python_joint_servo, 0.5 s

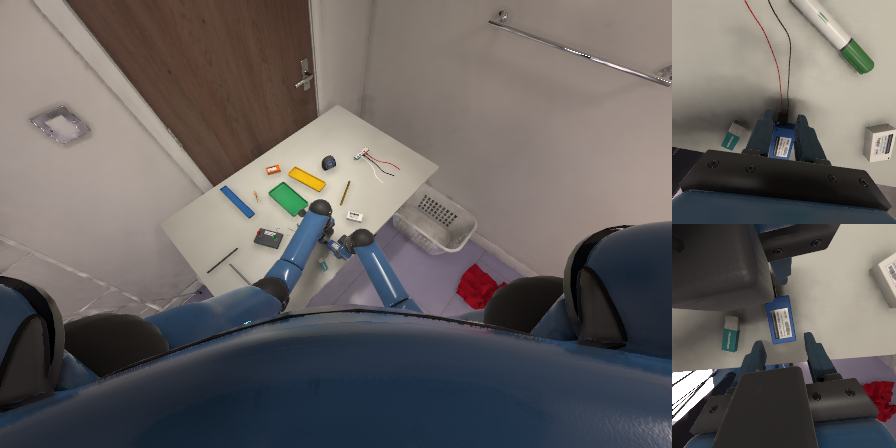R joints -20 -7 94 9 -70 -28, 425 -60 48, 24 24 -94, 71 -70 0, 56. L joints -27 17 68 -1 -85 -108, 486 15 50, 1 1 -100, 71 -70 0, 32. Torso joints 791. Base. Camera 94 -5 917, 46 -4 -89, -8 -100 0
right.servo_j([-0.341, -0.119, 1.644, 0.154, -1.218, -0.484])
right.gripper.move(0.056)
left.servo_j([-0.464, 0.291, 1.194, -0.009, -1.482, -1.882])
left.gripper.move(0.032)
torso.move(0.791)
base.move(0.000, 0.000, 0.000)

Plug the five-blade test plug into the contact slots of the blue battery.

right.servo_j([-0.308, -0.185, 1.891, 0.157, -1.402, -0.488])
left.servo_j([-0.408, 0.299, 1.363, -0.010, -1.661, -1.941])
